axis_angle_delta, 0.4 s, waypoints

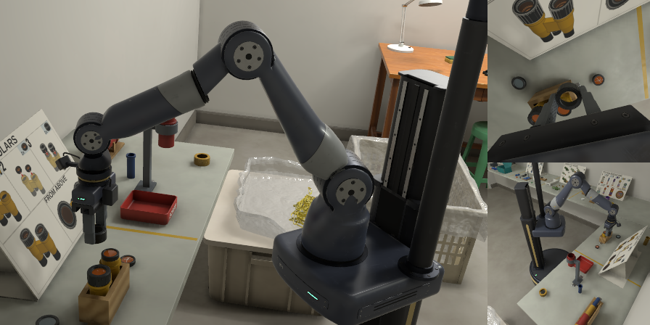R 547 -203 911, 1 0 -100, -69 -72 -1, 43. Base. Camera 878 843 1579, -50 -76 -41, -85 52 8

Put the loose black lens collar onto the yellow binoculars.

position: -1.3 4.8 -0.2; rotation: -0.03 0.01 1.00 8.0; gripper: 3.5
base: 0.0 0.0 0.0
